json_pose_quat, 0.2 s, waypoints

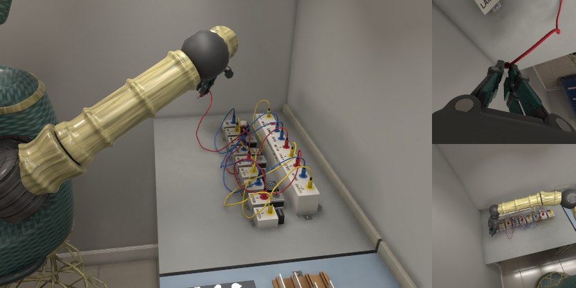R 740 303 200, -19 42 -89, -91 -40 1, 12. Base. Camera 175 -1055 810, 36 78 -51, 91 -41 1
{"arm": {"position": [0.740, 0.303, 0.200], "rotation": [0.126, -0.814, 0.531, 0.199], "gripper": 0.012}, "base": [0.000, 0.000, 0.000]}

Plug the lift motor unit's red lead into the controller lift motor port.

{"arm": {"position": [0.782, 0.273, 0.214], "rotation": [0.065, -0.831, 0.543, 0.103], "gripper": 0.000}}
